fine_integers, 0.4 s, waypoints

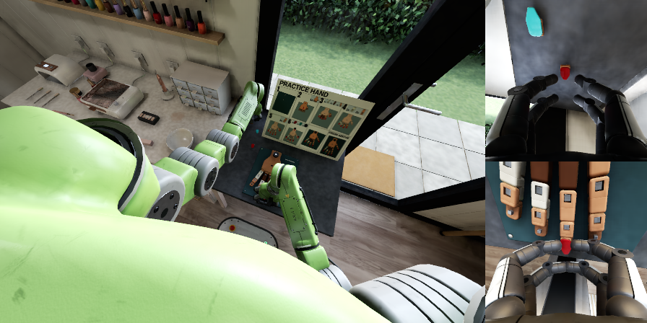R 284 -2 24, -12 10 -99, 12 -99 -12, 11, tips 19 -13 130, 18 14 130, -18 4 130, -18 -6 130. L 715 221 35, 31 9 -95, -29 96 0, 25, tips 18 20 147, 18 -20 147, -18 -20 147, -18 20 146. Base. Camera 90 24 761, 41 17 -90, 38 -93 0
28359,-201,2396,-30212,-1898,1791,1069,1874,-1280,12995,1842,1390,13049,-1842,399,13023,-1842,-573,13003,71522,22054,3471,-4088,27865,665,2477,1838,2030,14664,1842,-2046,14674,-1842,-2006,14652,-1842,2049,14640,0,0,0

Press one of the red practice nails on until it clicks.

28341,-227,1530,-30236,-1889,1863,0,1858,289,11934,1842,-1053,11354,-1842,-1833,11279,-1842,1746,11262,71523,22052,3464,-4090,27871,663,2525,1838,2072,14677,1842,-2077,14683,-1842,-2034,14716,-1842,2075,14704,13,-2,-2
